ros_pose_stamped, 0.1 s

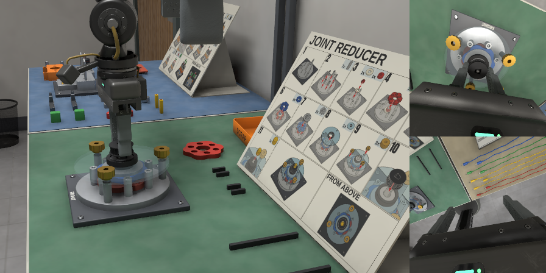R 518 -350 370, 0 0 -100, 0 -100 0, 110. L 466 151 97, 0 0 -100, -24 97 0, 40. Base. Camera 480 -656 398, 15 93 -34, 99 -16 1
right_pose: {position: {x: 0.5176, y: -0.3502, z: 0.3697}, orientation: {x: -1.000, y: 0.000, z: 0.001, w: 0.000}}
right_gripper: {position: 0.1100}
left_pose: {position: {x: 0.4658, y: 0.1512, z: 0.0965}, orientation: {x: 0.121, y: -0.993, z: 0.000, w: 0.000}}
left_gripper: {position: 0.0403}
base: {forward: 0.0000, left: 0.0000, turn_left: 0.000}

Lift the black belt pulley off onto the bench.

right_pose: {position: {x: 0.5166, y: -0.3505, z: 0.3698}, orientation: {x: -1.000, y: 0.000, z: 0.000, w: 0.000}}
left_pose: {position: {x: 0.4666, y: 0.1550, z: 0.1214}, orientation: {x: 0.117, y: -0.993, z: -0.001, w: 0.000}}
left_gripper: {position: 0.0303}
